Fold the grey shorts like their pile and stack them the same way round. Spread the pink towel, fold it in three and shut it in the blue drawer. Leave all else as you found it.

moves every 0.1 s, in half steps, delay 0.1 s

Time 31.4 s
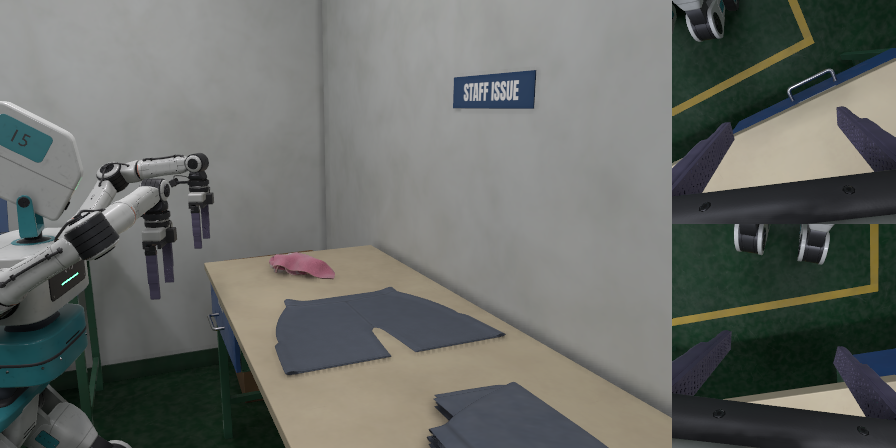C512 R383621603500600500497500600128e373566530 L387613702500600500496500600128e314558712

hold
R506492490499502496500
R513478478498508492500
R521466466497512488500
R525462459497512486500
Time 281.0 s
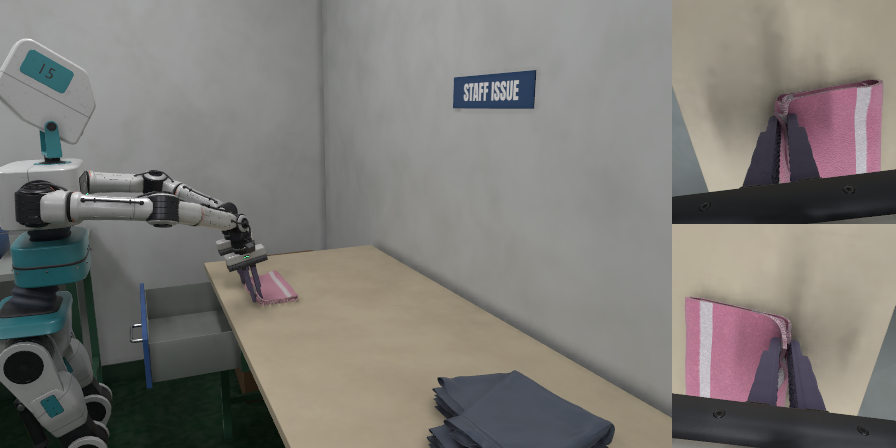C512 R434659686520598507408521467011e383569620 L417659734520598507592479533010e336569750

R499508496500500500497
hold
R501508498499500502497 L499508502500500502497
hold
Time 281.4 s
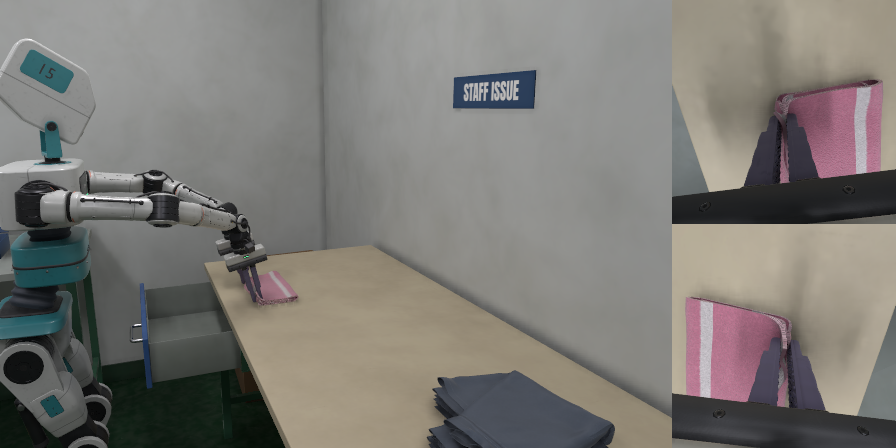C512 R434659686520598508408522467010e383569619 L417658734520598507592479533009e335569750

hold
R499494496500500498500 L497494503500500500500
R499480496499500496500 L497480503501500498500
R500470498501500496497 L499470502501500496500
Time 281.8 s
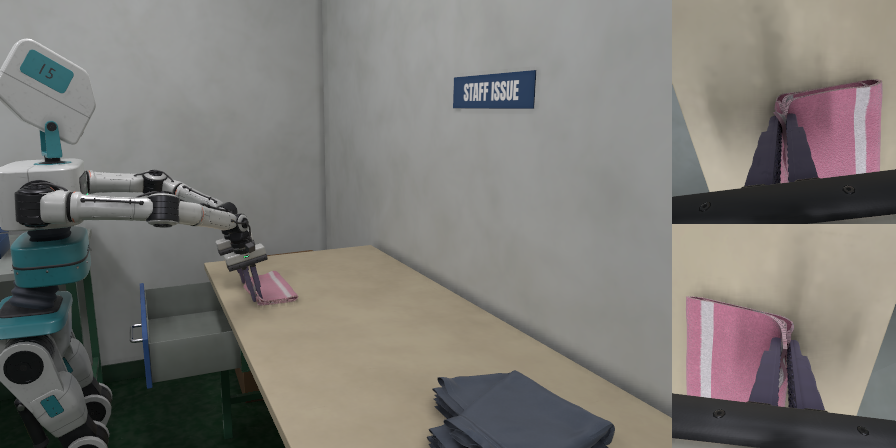C512 R434657686521598508408522467009e383568618 L417657734521598507592478533008e335567752

R500464498501500496500 L498464500501500496500
R500462498501502496500e505468486 L496462501503500495500
R498462500501502496500 L497462503503500495500e492470516
R496460501503500493500 L497460503503500495500e491466512
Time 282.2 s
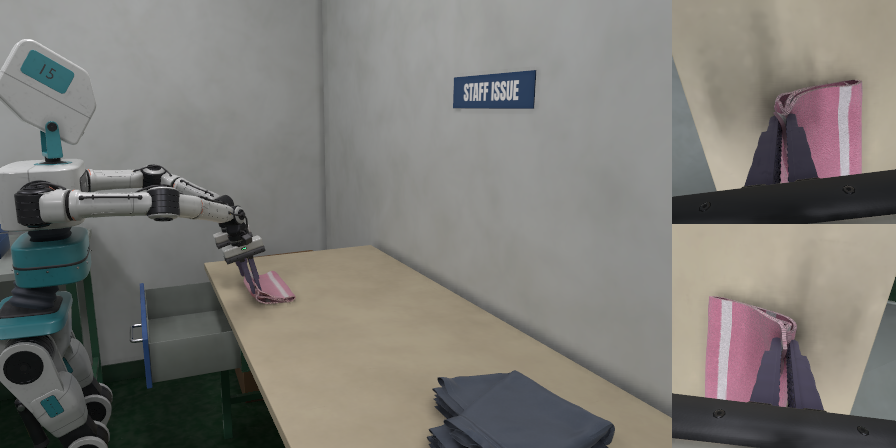C512 R433650685524597509409525467008e384563616 L416650734524597508591475533008e333564755

R494460499503500493500 L494458501503500493500
R490460500501500494500 L490460502503500493500
R488454503501500494500 L489454505503500493500
R482454504503500493500 L482454504503500495500
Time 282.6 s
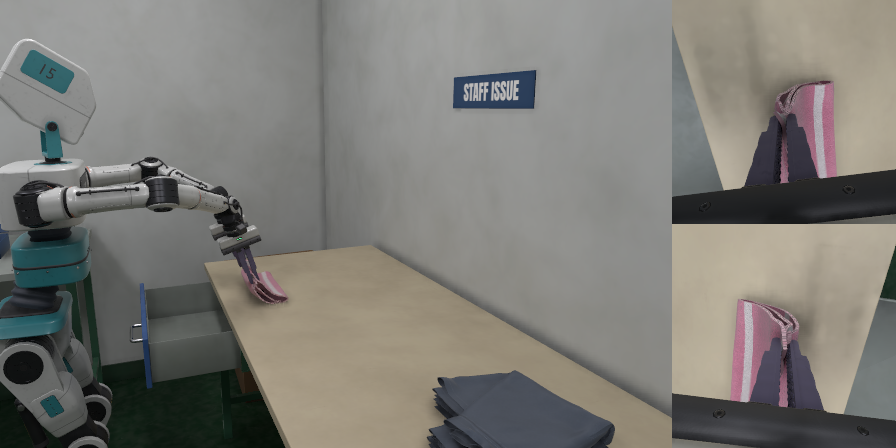C512 R432640686529595510410530468008e385554612 L415640735529595510590469532008e329555760

R480456503503500493500 L478456503503500495500
R478460503503500493500 L476460504501500494500
R474462504 L475462506501500496500
R470464505500500498500 L470466505501500498500e474472520
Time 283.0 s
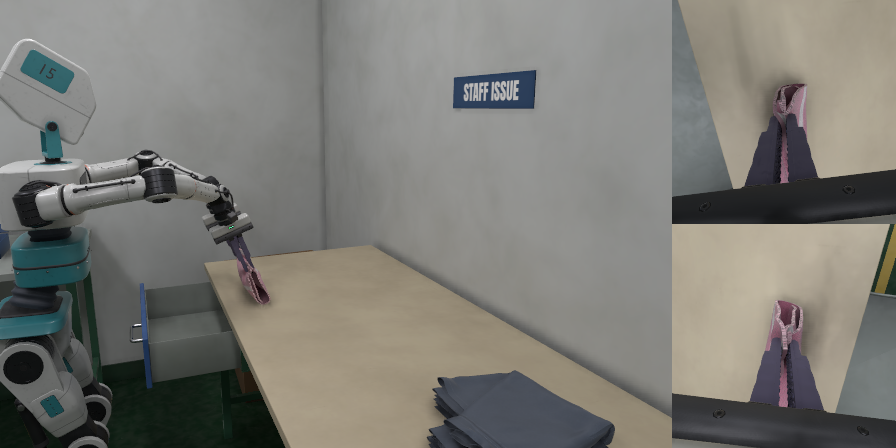C512 R427630687533594512412535468008e384548608 L410630735533594511588465532008e323550765

R466468504500500498500 L466468504501500498500
R460470505501500498500 L458470506
R454472505501500498500 L454472507
R449476504e493474497 L452476505501500498500
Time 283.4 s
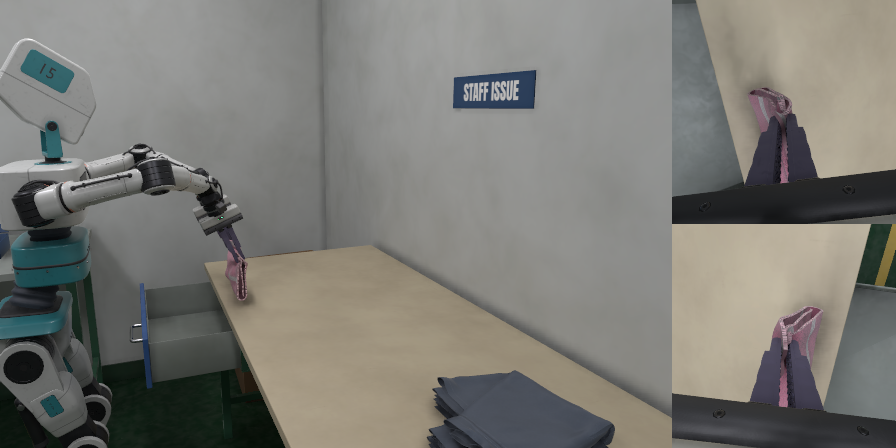C512 R420624688534593513412537469008e384544607 L403624736534593512588464532008e318546769

R448482504e492474502 L448482504
R447490502 L448488504
R449496500 L449496502
R446506498499500502500 L444506499499500504500e469494517
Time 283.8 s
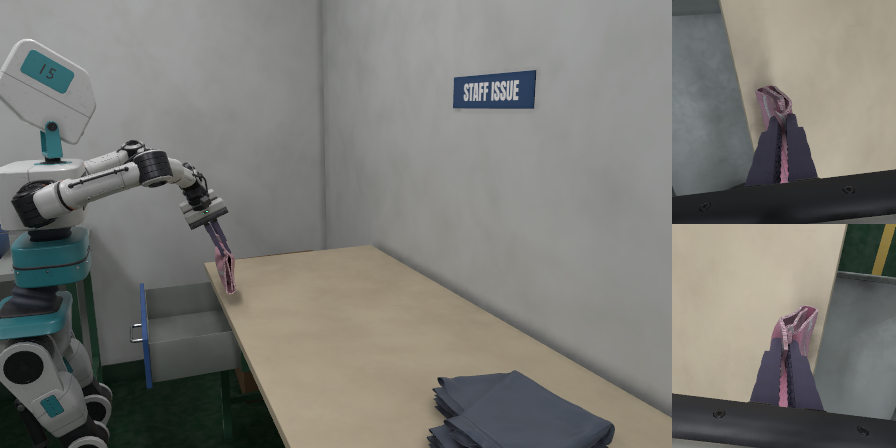C512 R407620688535593513413537469008e382539607 L390619737536593512587462532008e308543776

R442514497497500505500 L440514498499500506500
R441520495497500505500 L443520495497500507500
R447524494497500507500 L448526496497500507500
R462528497497500507500 L461528499497500507500
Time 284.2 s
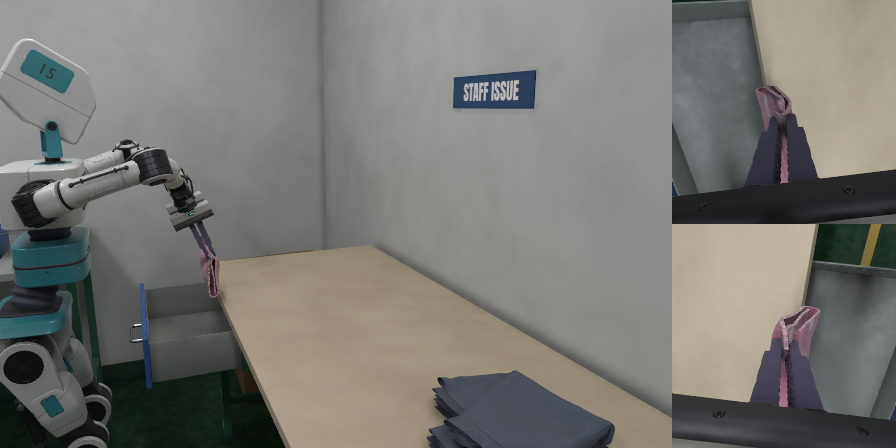C512 R394623688532594512411534468008e382539608 L377623736532594511589466532008e302544780

R475530500497500507500e501508512 L475530500499500506500
R486536501 L486536501499500504500
R495542503499500504500 L493542504499500504500
R497548503497500505500 L497548505499500504500
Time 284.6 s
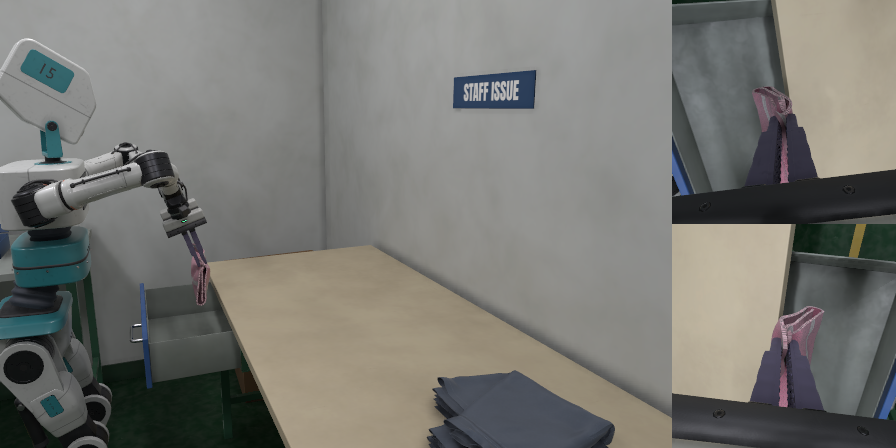C512 R389630688528595510410530468008e383543611 L372630736528595510590470532008e301548781

R499552502497500505500 L499552502499500504500
R498554500 L499552502499500504500e512514497
R498552500499498502500 L499552502499500504500
R500548500 L498548500
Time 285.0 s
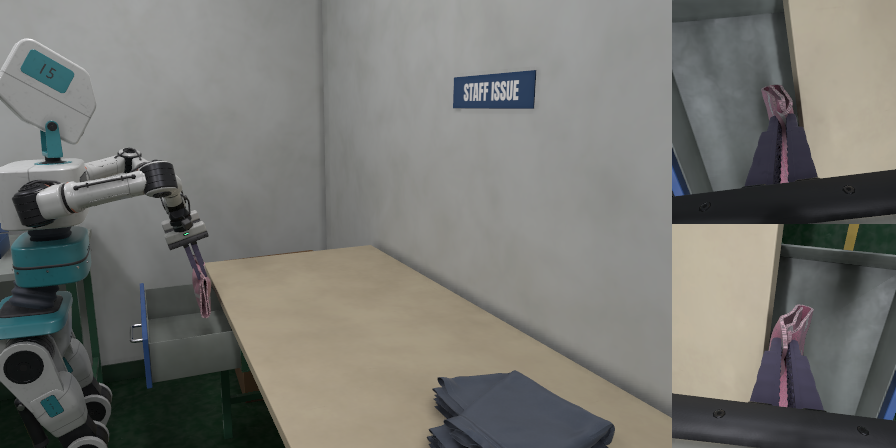C512 R389641688525596509409527468008e384548613 L372641737525596509591473533008e304551780

R500546500500500502500e501524512 L500546500499500502500
R502542501e500522510 L502542501
R504540501500500502500e500520508 L502540501
R506540501499500502500e500524508 L505540503
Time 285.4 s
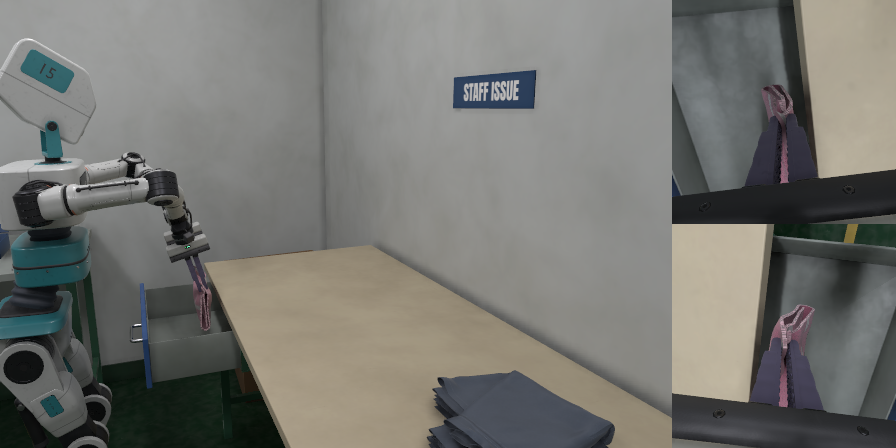C512 R389651688524597509409526467008e384554615 L372651737524597508591475533008e306556779

R509538502 L507538503
R507536503 L509536504500500502500
R507534503 L507534503
R509532502 L507532503
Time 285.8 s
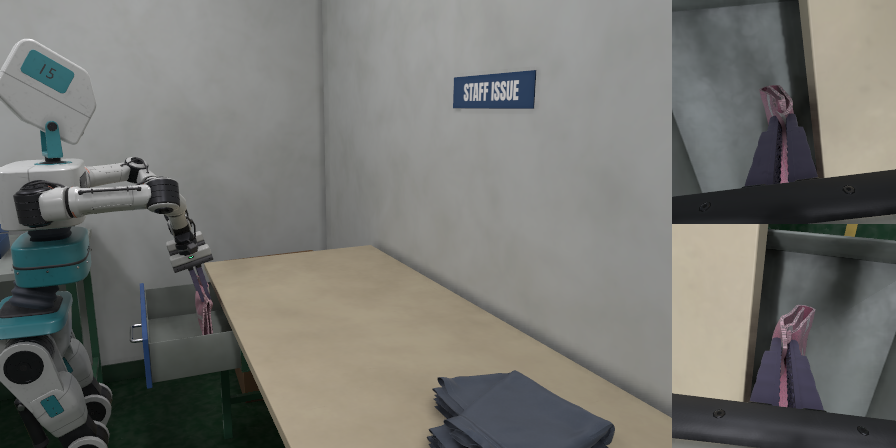C512 R391661689523597508409525467008e384561618 L373661738523597508591476533008e310561778

R507528503 L507528504
R504518501 L504516501
hold
L500500500
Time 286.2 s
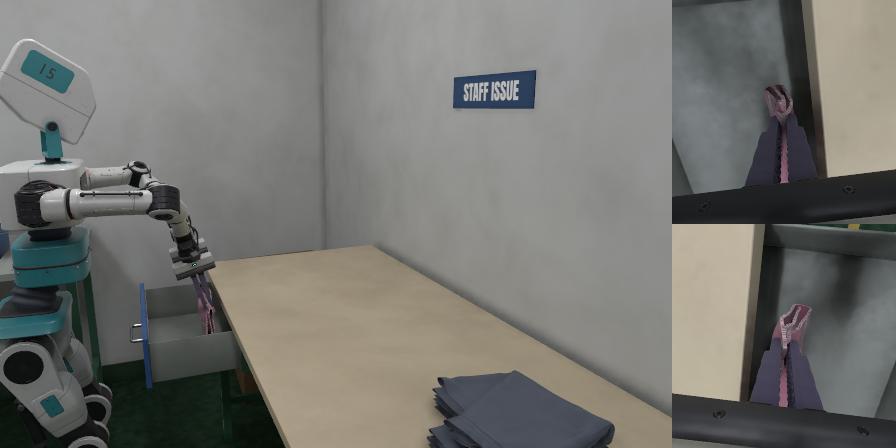C512 R392666690523597508409525467008e383564619 L375666738523597508591476533008e311563777

hold
hold
hold
hold
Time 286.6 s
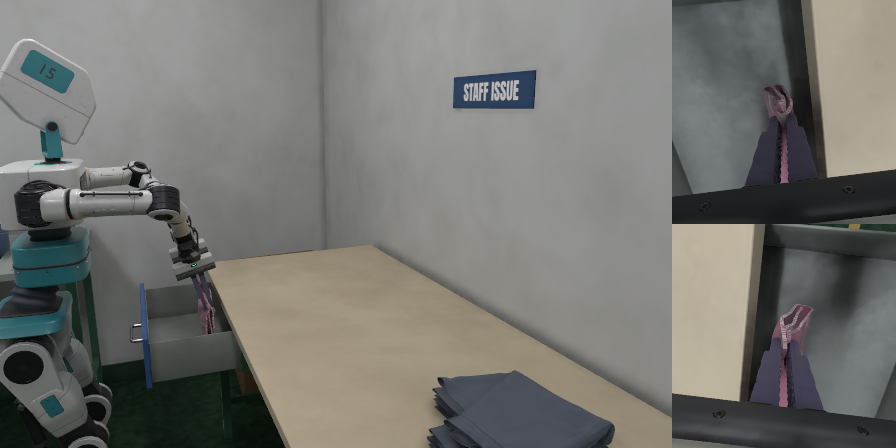C512 R392666690523597508409525467008e383564619 L375666738523597508591475533008e311563777

hold
hold
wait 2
R500502498 L498502500
R500510498499500502500 L498510500499500502500
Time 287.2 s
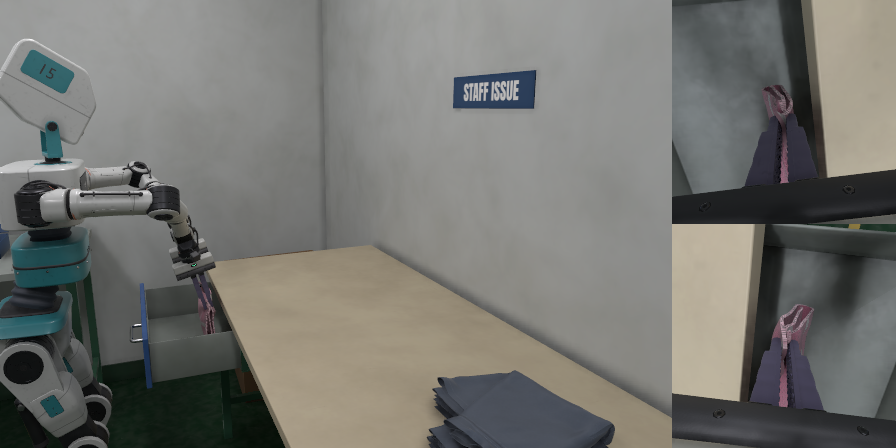C512 R392666690523597508409525467008e383564619 L375666738523597508591475533008e311563777

R500520498 L498520500
R500526500499500502500 L500526502
R500528500 L500528502500500502500
R498528499499500502500 L498528500499500504500
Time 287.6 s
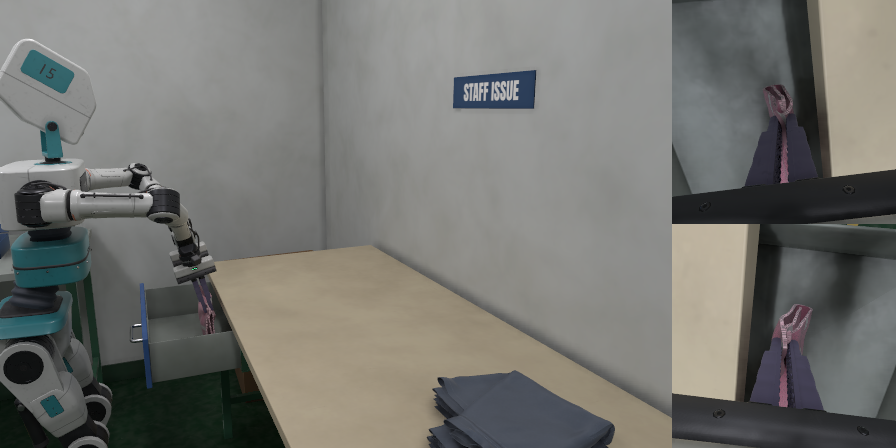C512 R392670689522597508408523467008e383568620 L375670738522597508591477533008e312567776

R497528497 L494528499e507508494
R490530494499500504500 L489530496499500502500
R484530493 L483530496499500504500
R481530490499500502500e497514505 L480530494499500504500
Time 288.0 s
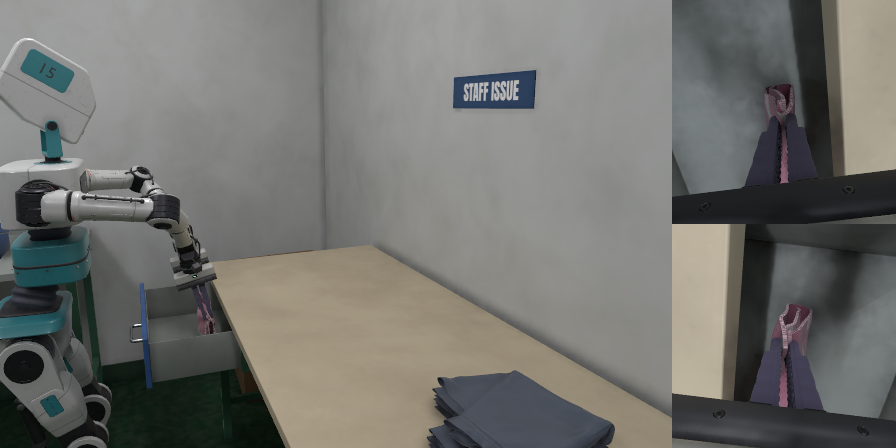C512 R390677689520598507408521467008e382572620 L373677738520598507592479533008e313569775

R479528490497500505500e497512505 L478530493499500504500
R477528491497500507500e497518503 L478528493499500506500
R477530491497500505500e495518505 L476528493499500506500
R477530491497500505500 L476530493497498507500
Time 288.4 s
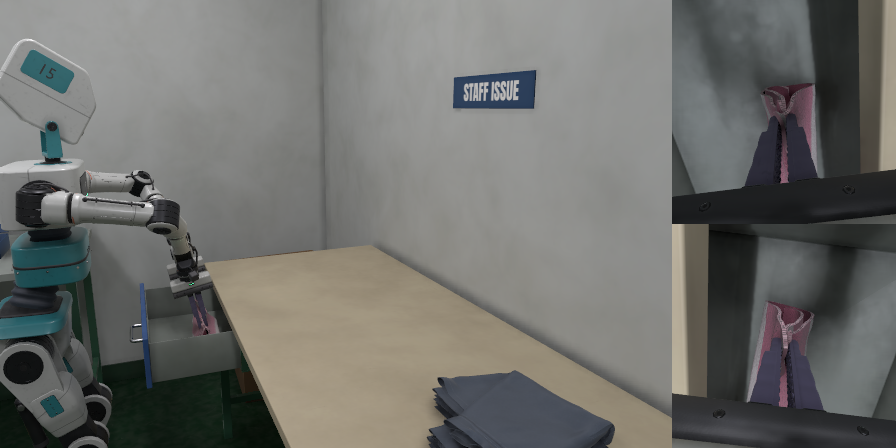C512 R386683687517598506407518467008e382574621 L369683736517598506593482533008e313572774

R475528489497500507500 L474528494497498507500
R475528489498500509500 L473526492498500509500
R475526489496500509500 L473526490498500509500
R474526487496500507500 L473526490497500507500
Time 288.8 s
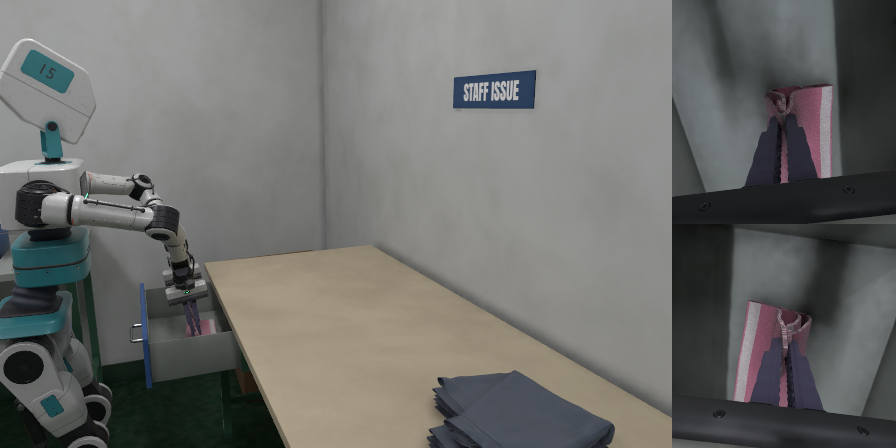C512 R380689685512599505407513466008e381579621 L363689735512599504593487534008e313576773

R473524490497500507500 L473526490497500507500
R473524490497500507500 L473524492498500509500
R474522487496500507500 L471522490498500509500
R473520488496500507500 L473520490497500507500e505506495
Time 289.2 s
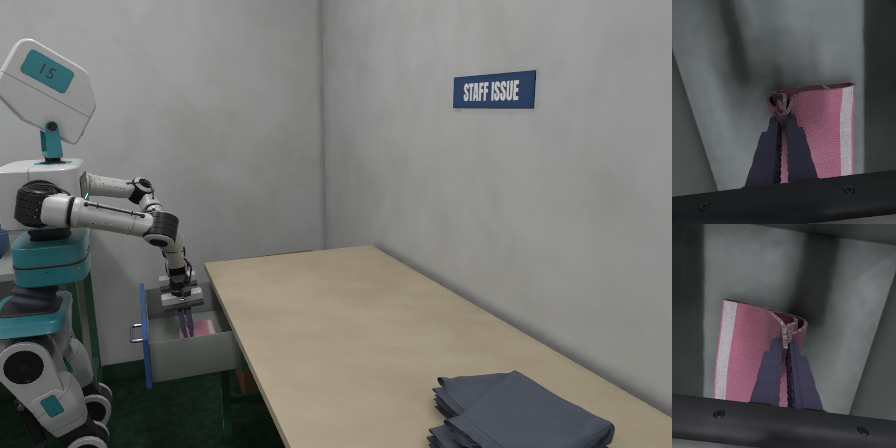C512 R374695683506600503406507466008e379584622 L357695732506600502594494534008e313580772

R473518490497500507500 L471520490497500507500
R473516490497500507500 L473516492498500509500
R474514487497500507500e497506503 L473514492498500509500
R475512489497500507500 L473510492497500507500
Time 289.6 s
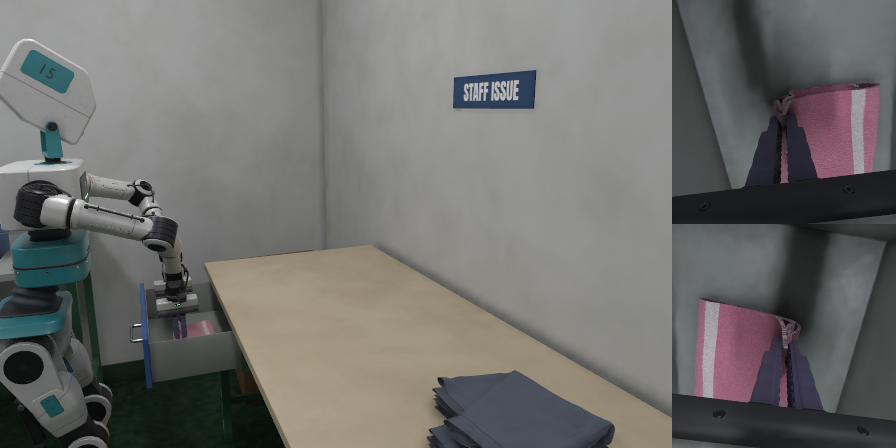C512 R368699681502600501406502466008e378586621 L351699730502600501594498534008e314581772

R475508489496500507500 L473508492497500507500
R475508489496500507500 L473508492498500509500
R479506490497500507500 L478506493497500507500e492512502
R488504493 L487504497499500504500e489512505
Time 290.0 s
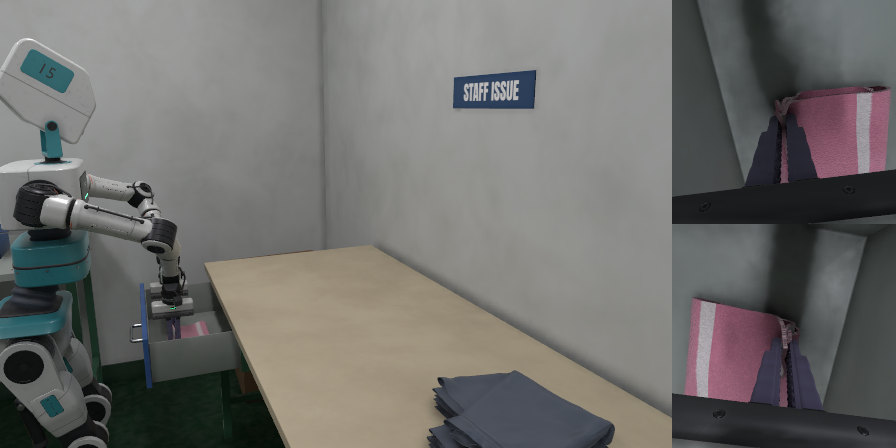C512 R363701679497600499406497466008e378588622 L346701728497600499594504534008e313582772

R495502497 Le498504500
hold
hold
R500502498498500500536 L498502500500500500537
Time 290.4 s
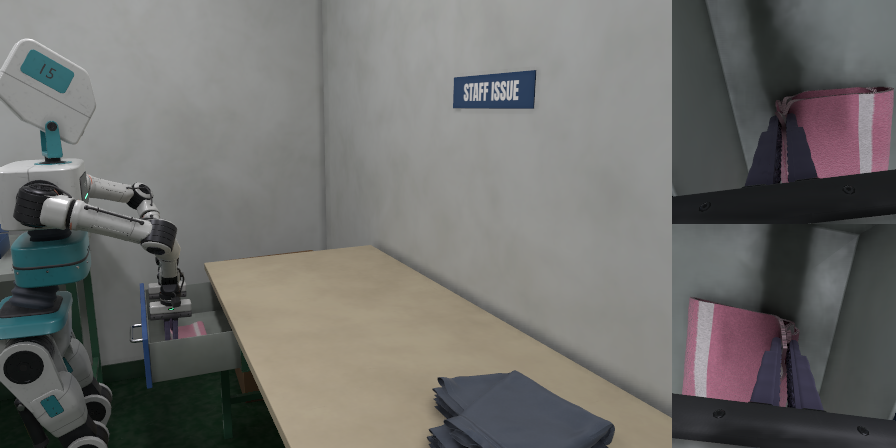C512 R361701678495600499406495466008e378588621 L344701727495600498594505534008e312584772

hold
hold
hold
hold
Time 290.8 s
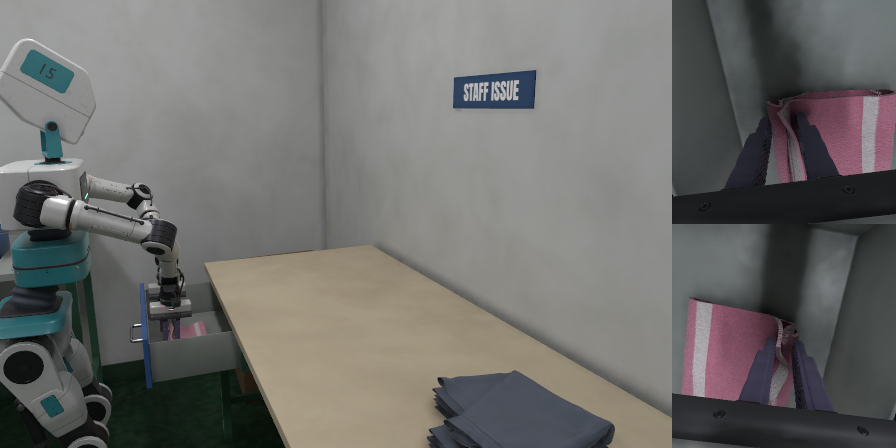C512 R361702678495600498406495466042e378588621 L344702728495600498594505534045e312584772

L502498500
hold
hold
hold
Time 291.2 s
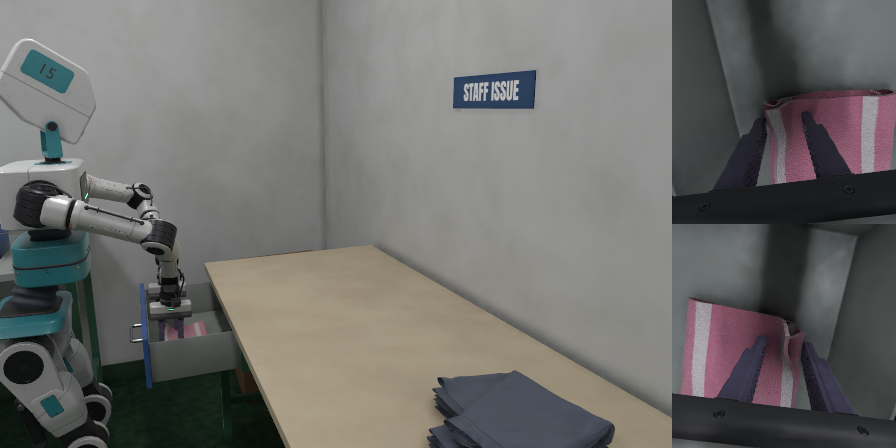C512 R361702678495600498406495466044e378588621 L344702728495600498594505534045e312584772

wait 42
R495500497499500504500 L495500497499500504500
R489500496499500506500 L488500494497500507500
R486500495497500507500 L486500495497500507500
R485500495497500507500 L485500495497500507500
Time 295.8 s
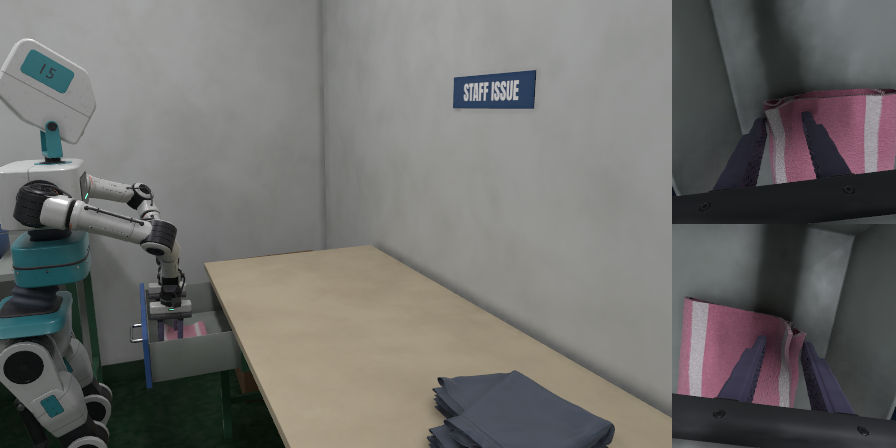C512 R360702677492600497406492466044e378589621 L342702727492600497594509534045e312584772

R487500497497500507500 L486500495497500507500
R488500494497502507500 L488500494497500507500
L493500497
R498502499
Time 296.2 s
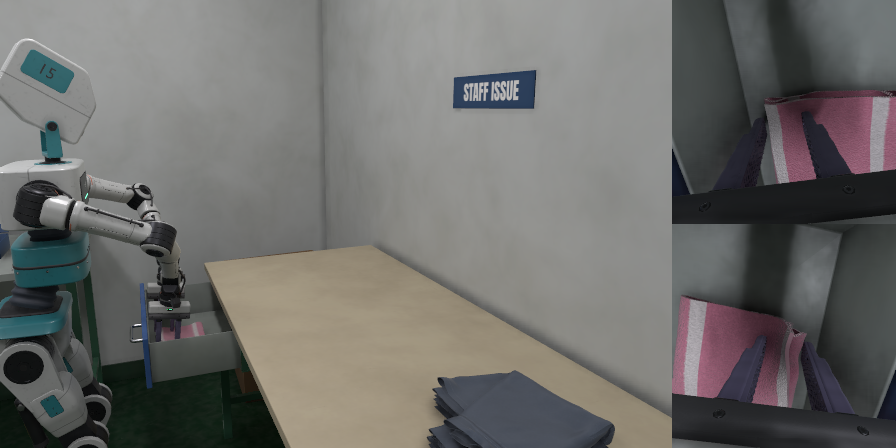C512 R357701677487599496407487467044e377590620 L340702726487599495593514534045e312584772

hold
hold
R498486499 L498488500
R496472499 L498474500
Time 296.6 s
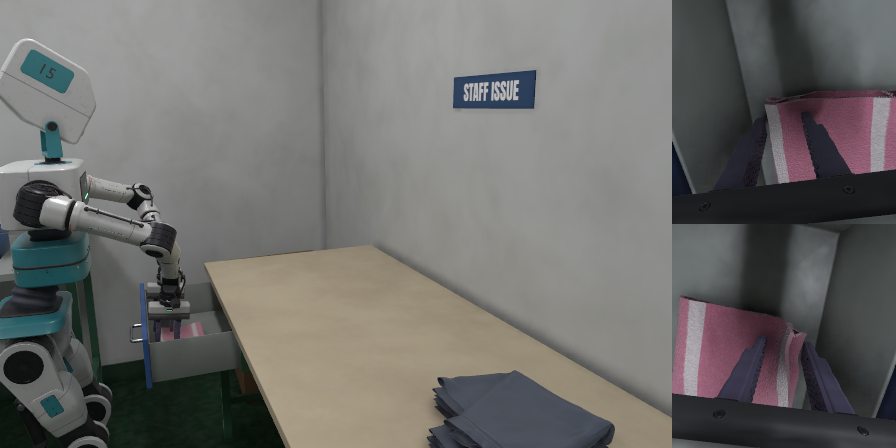C512 R357701676487599496407487467044e377590620 L339701726487599495593514534045e312584772

R498464500501500498500 L500464498501500498500
R500462500501500496500e512466499 L498460499501500496500
R500458498501500496500 L498458500501500496500
R500456498501500496500 L499458502501500498500
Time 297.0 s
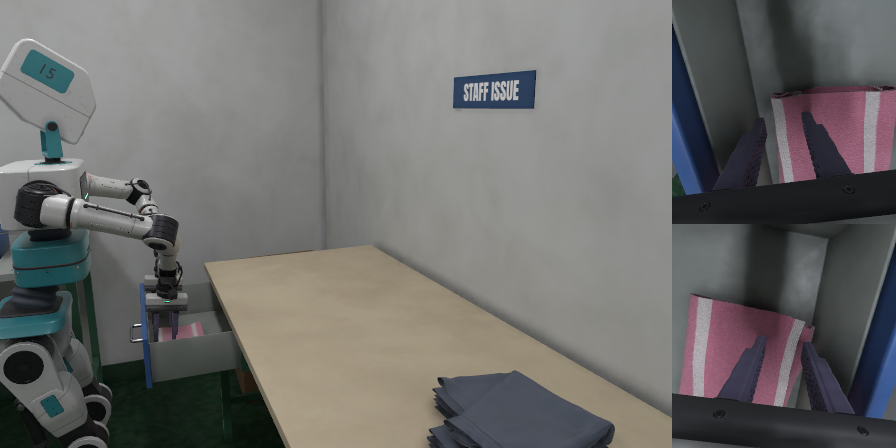C512 R356692676490599497406489467044e380582619 L339692726490599496594511534045e309579776

R501458496 L499458502501500498500
R501460496501498498500 L499460502501500496500
R501464498501500498500 L497464505e492472510
R501470496500500498500 L497470505501500498500e494476508
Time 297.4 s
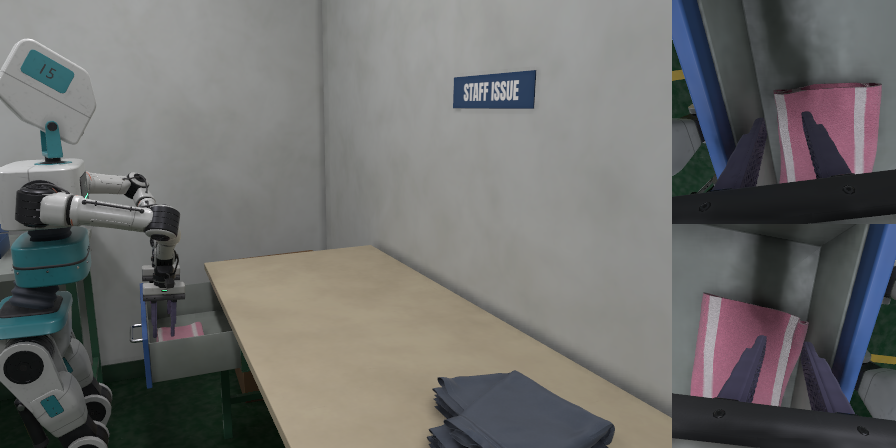C512 R357684675492600498406492466044e382577617 L339684726493600497594508534045e307575778

R500484498500500498500 L500484502
R500496500 L500496500
R500500500
hold
hold
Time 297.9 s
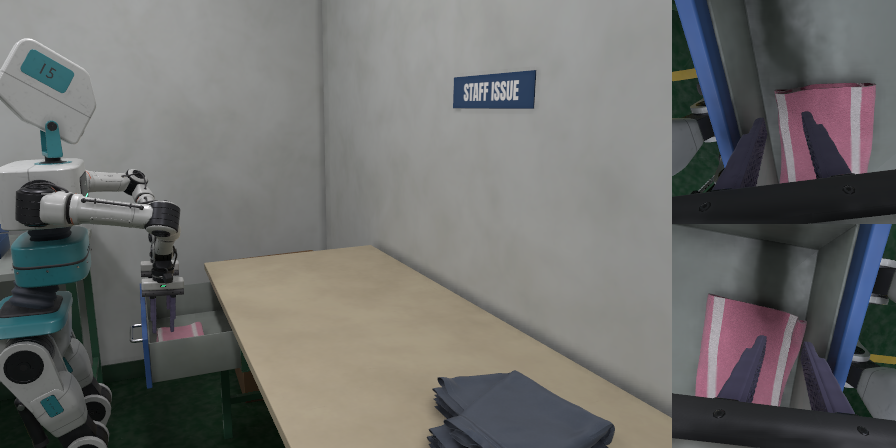C512 R357681675494600498406493466044e383574616 L338681727493600497594507534045e306572779

R509506502
R518514506501500498500
R523520509
R527524512501500496500
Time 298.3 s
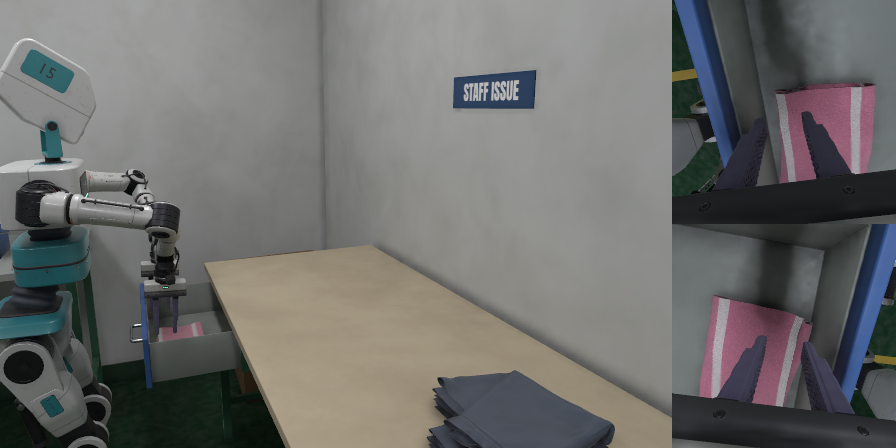C512 R360683676494600498406494466044e383576616 L338681727493600498594507534045e306572779

R530530514501500496500
R531534511501500496500
R529538510503500495500
R525542511e491522512
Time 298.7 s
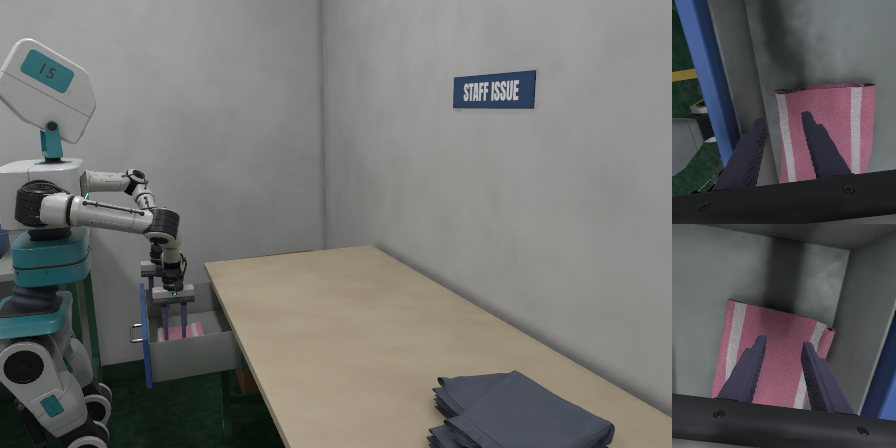C512 R366690679497600499406497466044e381580618 L338681727493600498594507534045e306572779

R518546508501500496500
R514546505501500496500
R509544502
R506540501
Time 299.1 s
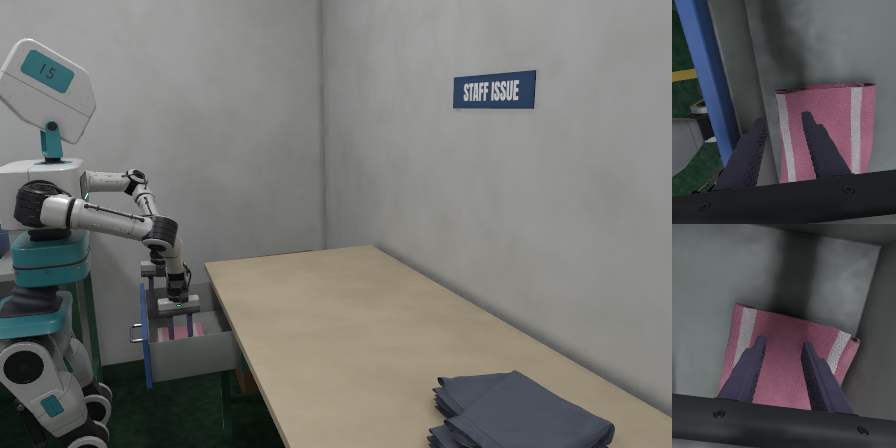C512 R370701680499600500406499466044e378588621 L338681727493600498594507534045e306572779

R502532501
R500524502
R500520500
hold
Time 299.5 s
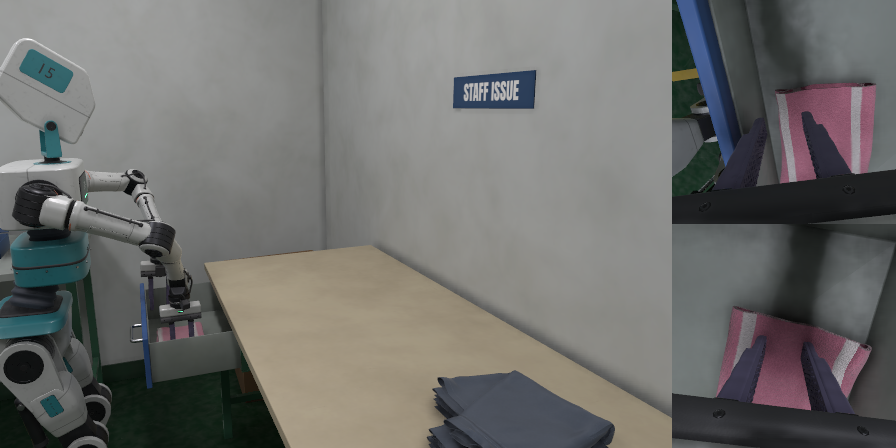C512 R370704680500600500406500466044e377590622 L338681727494600498594507534045e306571779

R498520499
hold
R498518499
R498512499
R500508500
R504508501
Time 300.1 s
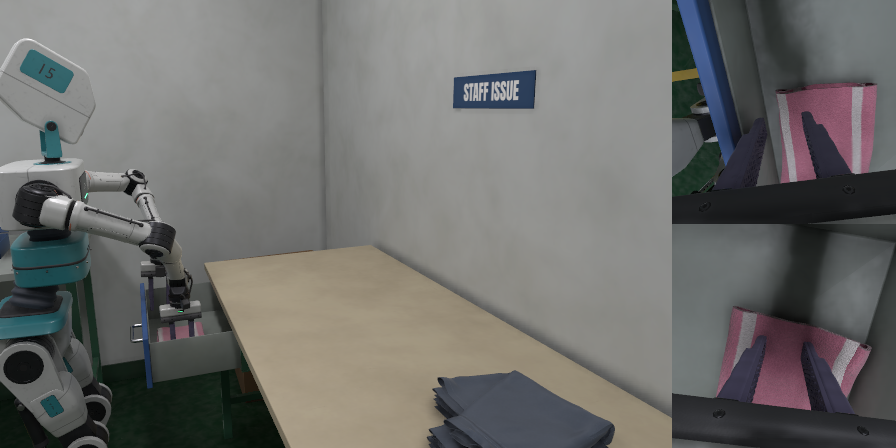C512 R371704680500600500406500466044e377590622 L338681727493600498594507534045e306572779

R509508502
R511508502
R511508502
R508508500
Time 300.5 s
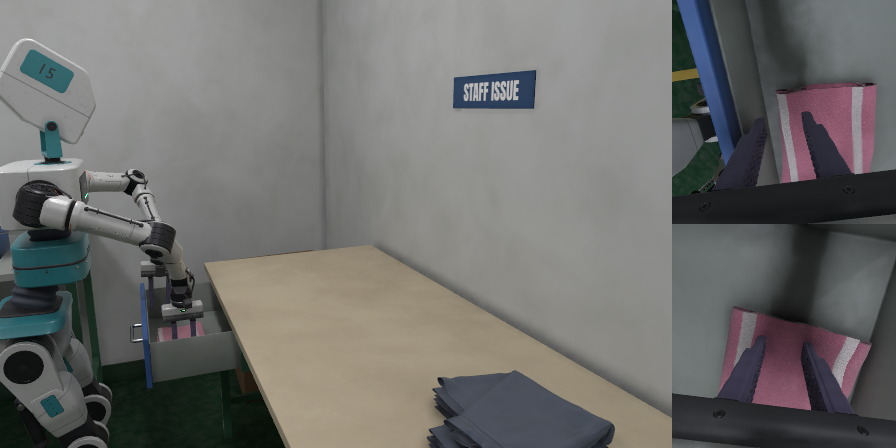C512 R372704681500600500406500466044e377590622 L338681727493600498594507534045e306572779

R504508499
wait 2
R506508501
R513508501
R515508503
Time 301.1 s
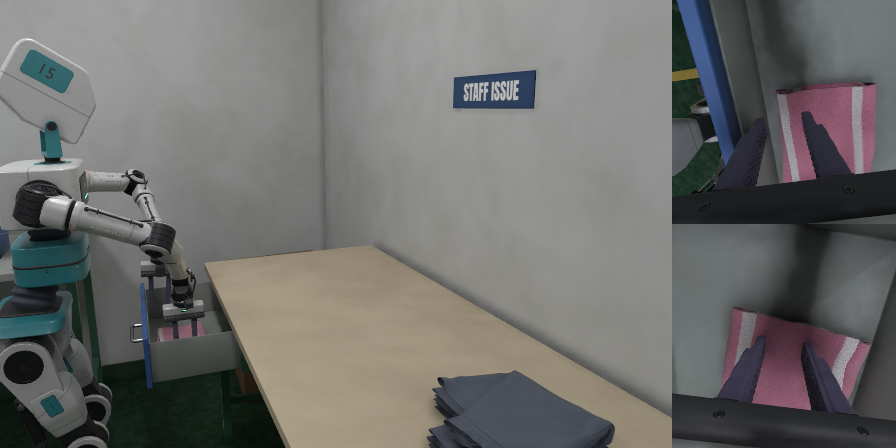C512 R373704682500600500406500466044e376590622 L338681727493600498594507534045e306572779

R513504501
R508496500e503490503
R506490499
R502492500
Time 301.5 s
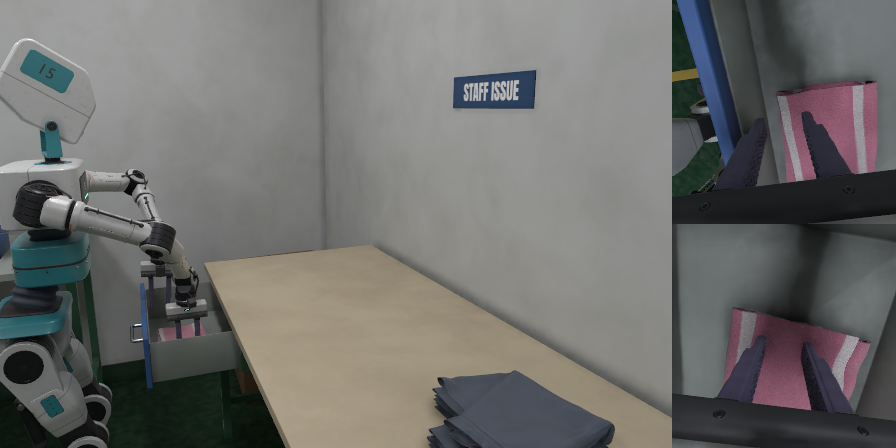C512 R375703682500600500406500466044e377589623 L338681727493600497594507534045e306572779

hold
hold
hold
R500484500 L501484498498500499495
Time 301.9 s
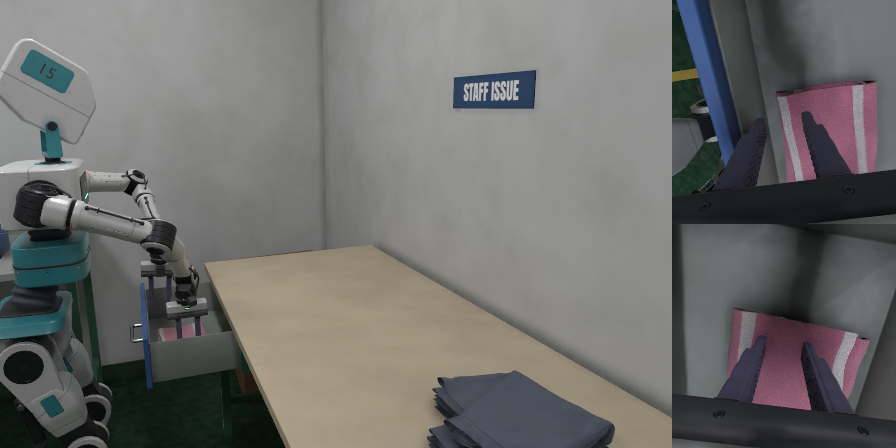C512 R375702682500600500406500466044e377589623 L338681727493600497594507534045e306572779

R500470500 L501468494495500497500
R501460498 L500460492493500497500
R500456498 L500458490493500497500
R500452498 L497458486493500496500
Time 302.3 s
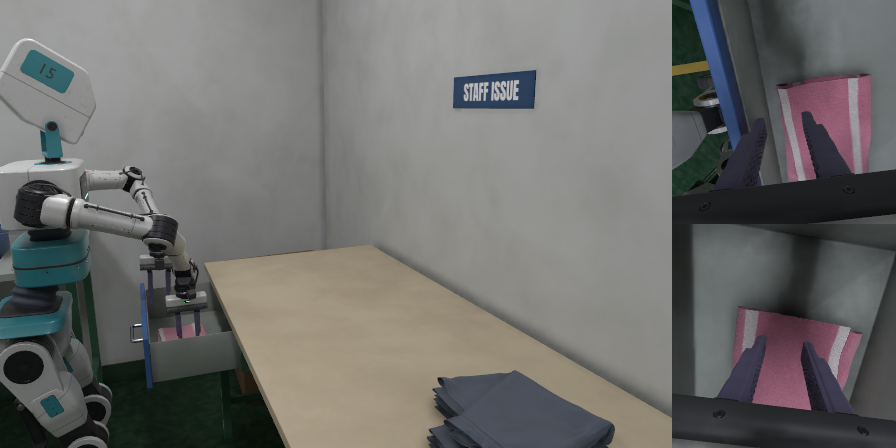C512 R376694682500600500406500466044e380583620 L338672725496600493594506534040e302568782

R499450496500500500500 L494458483493500496495
R499446494501500498500e514460489 L491456479493498496500
R498444490e513454487 L488456474490498494500
R499442488501500496500 L483460469488500493500
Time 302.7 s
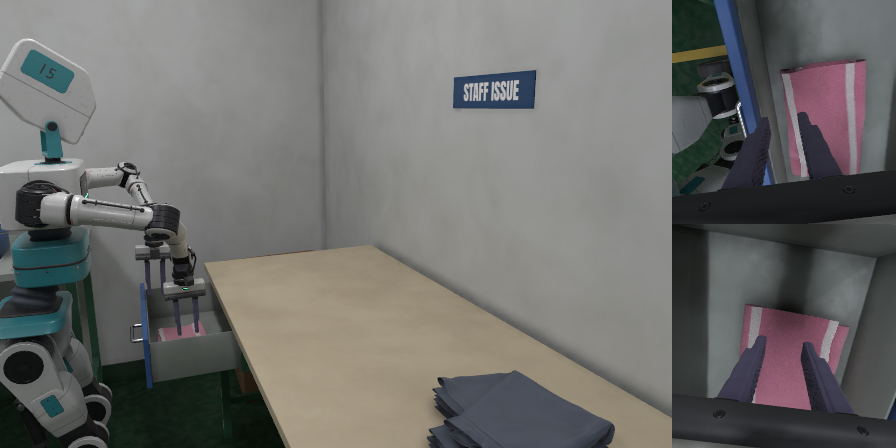C512 R375683681501600501406502466044e382577618 L337664721500599488594505534035e298565784

R499440486501500494500 L477466464488500491500
R496440482501500494500 L472474459488500491500
R495440479503500495500 L470486460489500490497
R496440476503500495500 L466500461489500488500
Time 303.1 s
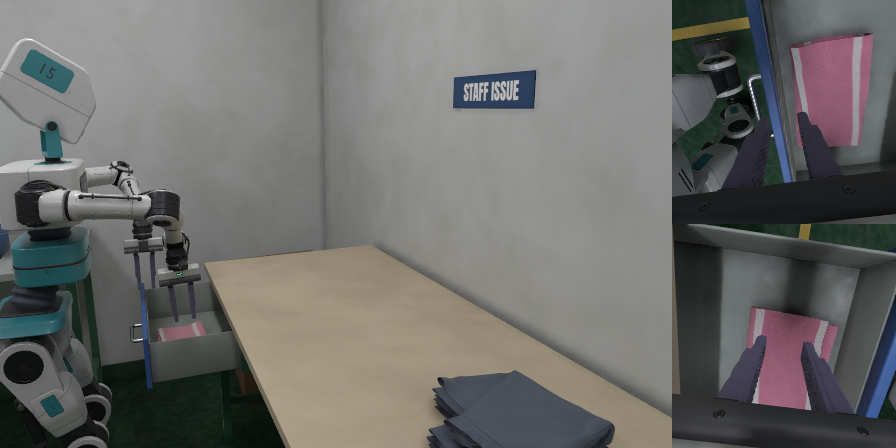C512 R375668677506600503406507466044e385564611 L331657712508597478594500534035e289564787

R496442472501500494500e504452472 L462514462487500489500
R493446471501500494500 L462526468487500489500e464524506
R493448469503500493500 L467536473489500486500e466528504
R494450466502500491500 L472542476492502485500
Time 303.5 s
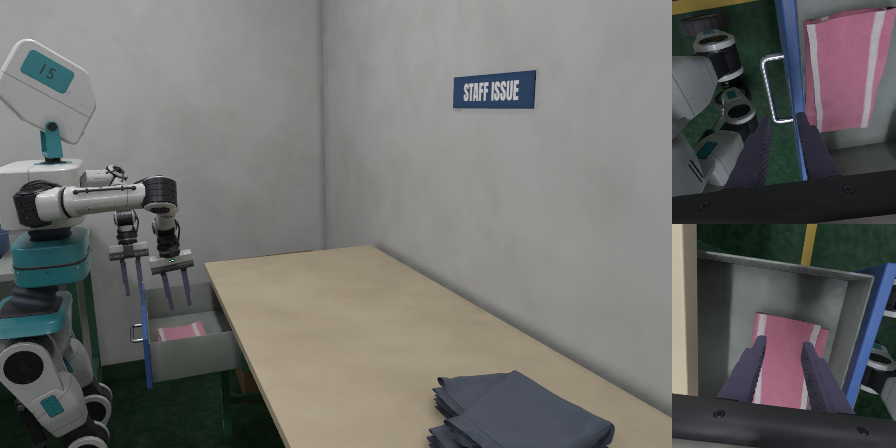C512 R373655670512599505407513467044e386554603 L323662705517594469594494534032e281570788

R494454464502500491500 L477546481494502485500
R492458465502500491500 L485548487494502483500
R492460467502500491500 L489548490496502482500
R493464469503500493500 L494548493498500482500
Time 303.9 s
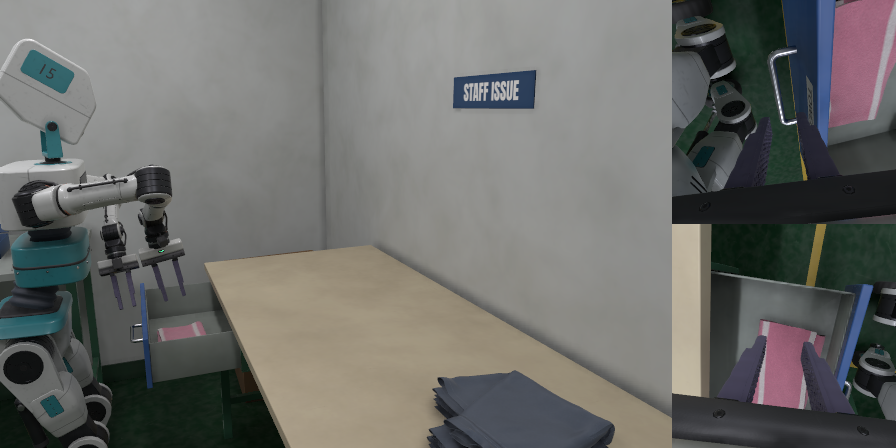C512 R372645662519598507408520467044e385547595 L319672701528590465593484533032e275579787

R493468471503500493500 L501546494500500484500
R494472475501500494500 L503544493500502484500
R497476478501500494500 L505542495502502483500
R497486486 L505540495503500485500
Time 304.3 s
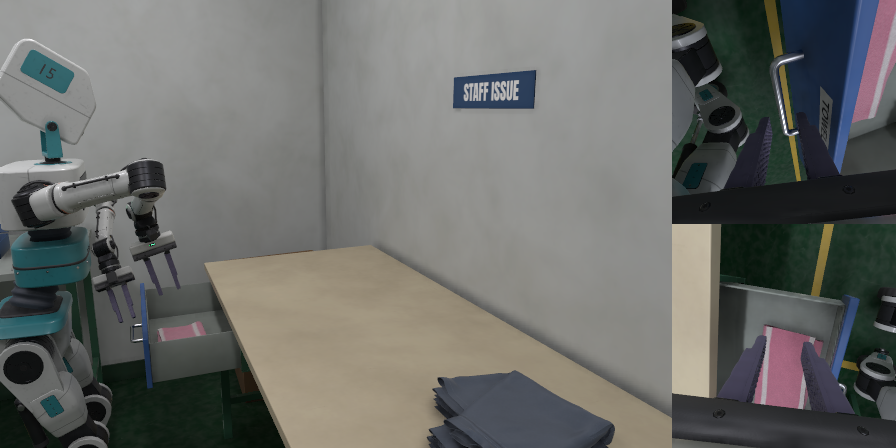C512 R370639657524597509409525467044e384544590 L319682700538586465591474533032e273586786

L505534495501500487500
L503520497500502492500
hold
hold
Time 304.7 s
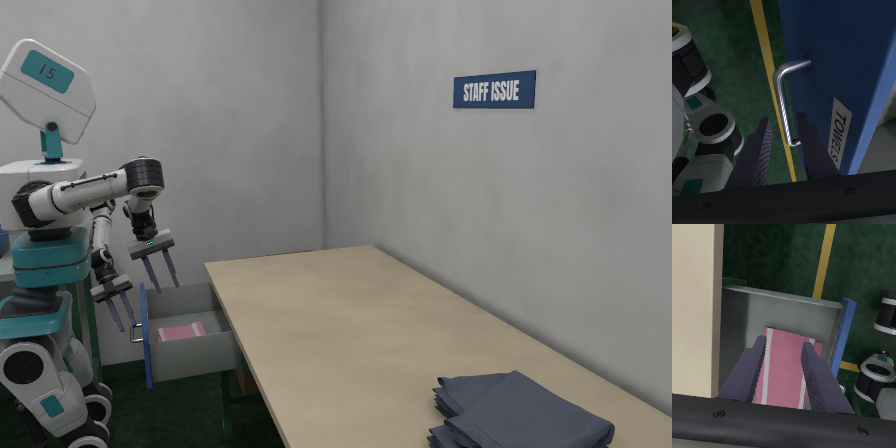C512 R370638656525597509409526467044e383543588 L319687699544583465589466532032e271592783

hold
L505508497
L509516494
L512522491
L514524489
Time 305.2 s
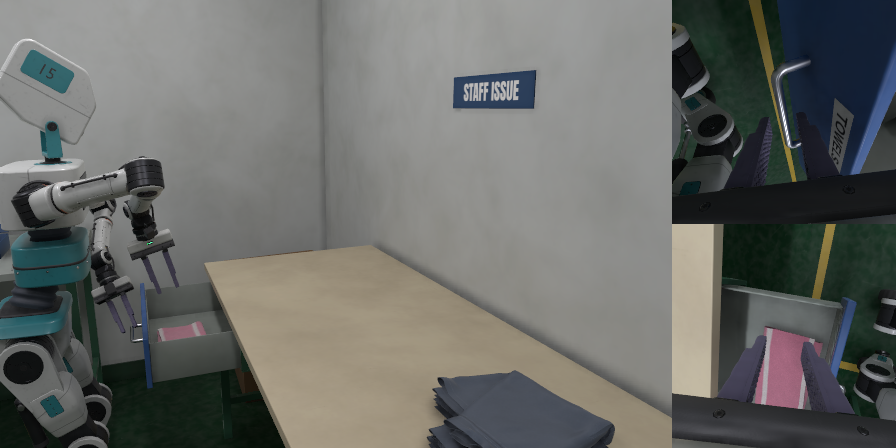C512 R370638656524597509409526467044e383543588 L320689698544583466589466532032e272594783

L512524491e522518489
L509518494e519512492
L505510495
hold
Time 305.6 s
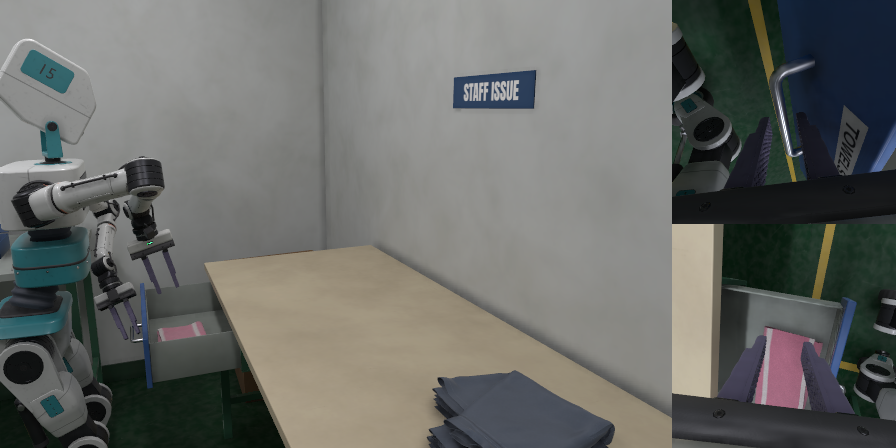C512 R370638656524597509409526467044e383543588 L323694696544583465589466532032e276598780

hold
hold
L500500502500498500495
hold
L500500500
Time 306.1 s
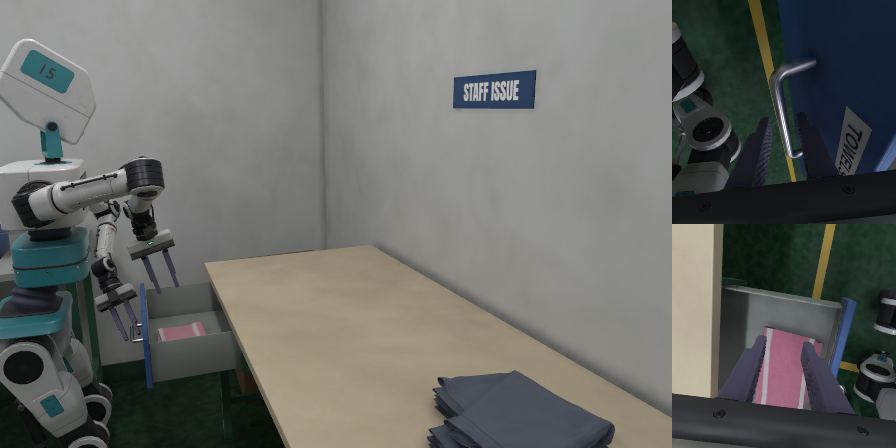C512 R370638656524597509409526467044e383543588 L323695696544583466588466532031e276598780

L500500500500502500495
hold
L500500500502500500495
hold
